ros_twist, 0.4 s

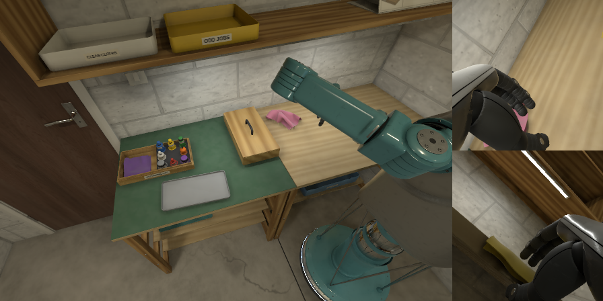R 265 -264 795, 91 0 -42, 42 0 91, 39, tips 15 20 124, 21 74 125, 4 74 125. L 471 91 978, 0 -1 -100, -82 58 -1, 38, tips 15 -20 124, 21 -74 125, 4 -73 125. Base. Camera -122 677 1609, 65 -14 -75, -27 -96 -6

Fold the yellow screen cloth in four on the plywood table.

right_twist: {linear: {x: 0.000, y: 0.000, z: 0.022}, angular: {x: 0.00, y: 0.00, z: 0.00}}
right_gripper: {position: 0.028}
right_thumb: {thumb_x: 0.002, thumb_y: 0.019, thumb_z: -0.002}
right_index: {index_x: 0.000, index_y: -0.013, index_z: -0.001}
right_middle: {middle_x: 0.000, middle_y: -0.008, middle_z: 0.000}
left_twist: {linear: {x: 0.000, y: 0.000, z: 0.000}, angular: {x: 0.00, y: 0.00, z: 0.00}}
left_gripper: {position: 0.038}
left_thumb: {thumb_x: 0.000, thumb_y: 0.000, thumb_z: 0.000}
left_index: {index_x: 0.000, index_y: 0.000, index_z: 0.000}
left_middle: {middle_x: 0.000, middle_y: 0.000, middle_z: 0.000}
cmd_vel: {linear: {x: 0.000, y: 0.000}, angular: {z: 0.000}}
